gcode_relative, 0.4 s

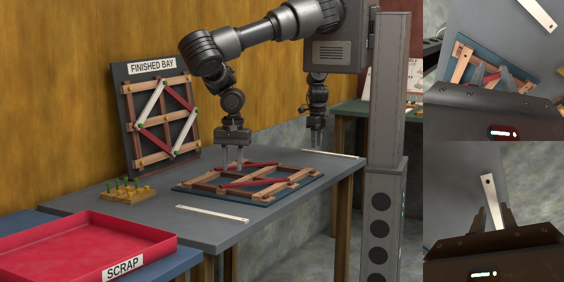R 221 -471 840, 0 0 -100, -23 -97 0, 33. L 320 288 916, 0 0 -100, 99 13 0, 33. Base. Camera -353 2195 1432, 35 -91 -21, -93 -36 0

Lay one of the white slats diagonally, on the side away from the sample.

T2 G91 G1 X-31.2 Y89.1 Z8.5 A-0.2 B-0.2 C16.3 S33.3
